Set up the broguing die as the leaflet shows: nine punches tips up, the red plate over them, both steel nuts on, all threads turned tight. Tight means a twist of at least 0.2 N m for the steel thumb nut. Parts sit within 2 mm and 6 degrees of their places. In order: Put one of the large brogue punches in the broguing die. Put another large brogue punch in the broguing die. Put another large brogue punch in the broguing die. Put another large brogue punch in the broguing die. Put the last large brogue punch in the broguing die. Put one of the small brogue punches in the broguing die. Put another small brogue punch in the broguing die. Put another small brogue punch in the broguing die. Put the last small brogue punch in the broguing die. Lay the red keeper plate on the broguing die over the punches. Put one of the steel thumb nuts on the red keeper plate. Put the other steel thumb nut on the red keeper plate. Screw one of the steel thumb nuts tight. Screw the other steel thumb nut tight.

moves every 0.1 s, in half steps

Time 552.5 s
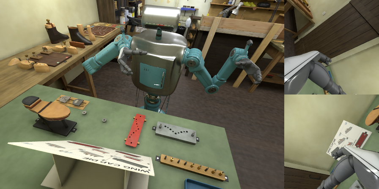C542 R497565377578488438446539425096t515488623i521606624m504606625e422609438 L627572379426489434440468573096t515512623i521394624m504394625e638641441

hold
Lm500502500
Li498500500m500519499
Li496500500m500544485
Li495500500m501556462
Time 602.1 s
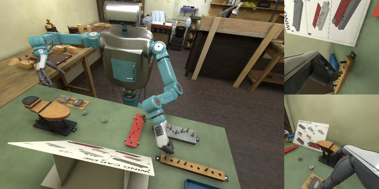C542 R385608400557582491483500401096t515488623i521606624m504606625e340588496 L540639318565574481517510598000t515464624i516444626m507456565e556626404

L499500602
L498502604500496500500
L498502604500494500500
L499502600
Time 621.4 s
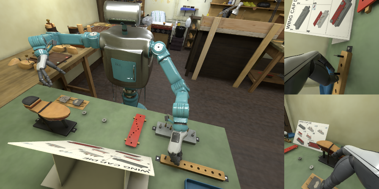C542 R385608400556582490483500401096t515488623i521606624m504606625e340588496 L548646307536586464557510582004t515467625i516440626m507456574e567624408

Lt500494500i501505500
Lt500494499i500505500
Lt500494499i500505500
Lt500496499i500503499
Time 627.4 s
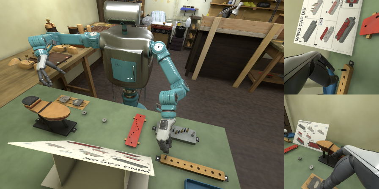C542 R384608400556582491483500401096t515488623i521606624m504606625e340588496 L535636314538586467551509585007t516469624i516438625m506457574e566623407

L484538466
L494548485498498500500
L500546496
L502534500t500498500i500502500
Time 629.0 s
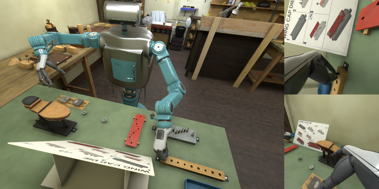C542 R385608400556582490483500401096t515488623i521606624m504606625e340588496 L533646311539586467550510586000t515462624i516445625m506456571e561626407

L500476500m500500497
L501464506
L504462517m500500497
L508470537
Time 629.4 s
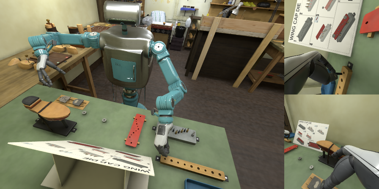C542 R384608400556582491483500401096t515488623i521606624m504606625e340588496 L534640313539586467550510586000t515463624i516445625m506456568e562624406

L515484566
L521496587m500500497
L524500595
L523502597502502500500
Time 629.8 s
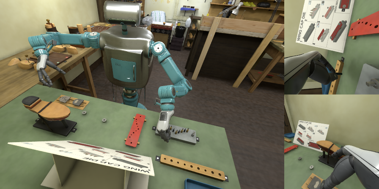C542 R385608400557582491483500401096t515488623i521606624m504606625e340588496 L538638331539586467550510586000t515463624i516445625m506456565e573627416

L523502597m500499498
L522502593
L521502587
L515506568
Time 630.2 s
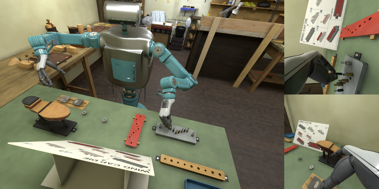C542 R385608400557582491483500401096t515488623i521606624m504606625e340588496 L542639350539586467551510585000t515463624i516445625m506455563e586625428

L510516539
L504518515
L502512504
hold
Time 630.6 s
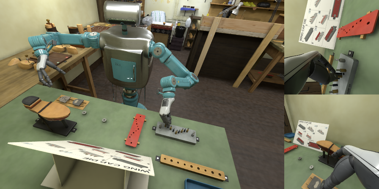C542 R384608400557582491483500401096t515488623i521606624m504606625e340588496 L543641353539586467551510586000t515463624i516445625m506455563e589625433

hold
hold
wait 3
L500504498
L500508498
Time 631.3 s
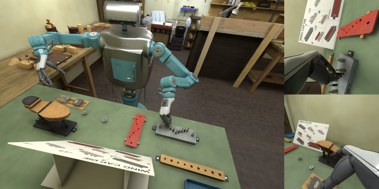C542 R385608400556582490483500401096t515488623i521606624m504606625e340588496 L543642353539586467551510586000t515463624i516445625m506455563e589625433

L500510500
L500508500
L500508500
L500508500
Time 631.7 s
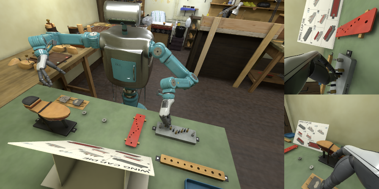C542 R385608400556582491483500401096t515488623i521606624m504606625e340588496 L543644353539586467551510586000t515463624i516445625m506455563e589626434

hold
hold
hold
L500506500
L500512500
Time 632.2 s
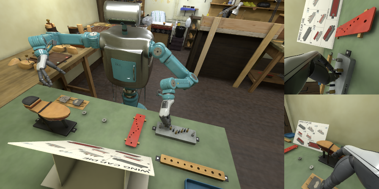C542 R385608400556582491483500401096t515488623i521606624m504606625e340588496 L543645353539586467551510586000t515463624i516445625m506455563e589626434

L500512500
L500508500t501494498i501505498
L500506500t500498499i500502499
Lt500501500i500499500
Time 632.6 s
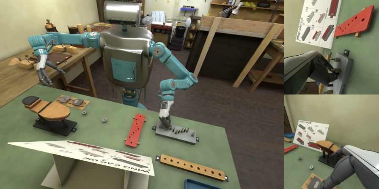C542 R385608400556582491483500401096t515488623i521606624m504606625e340588496 L543647353539586467551510586000t515463624i516445625m506455563e589627435

L500500500t500501500i500499500
L500494500t500502500i500498500
L500476500t500503500i499497500
L498456500t500505500i499494500m500500502
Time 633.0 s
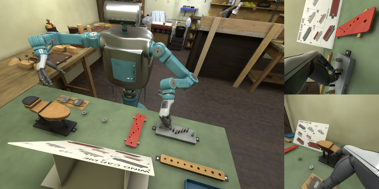C542 R385608400556582491483500401096t515488623i521606624m504606625e340588496 L543643353539586467551510586002t515466624i516442625m506455563e589626434

L494446501t500503500m500499504
L488446501m500501506
L474456499m500503506
L462468498500496502500t500501500m500501506
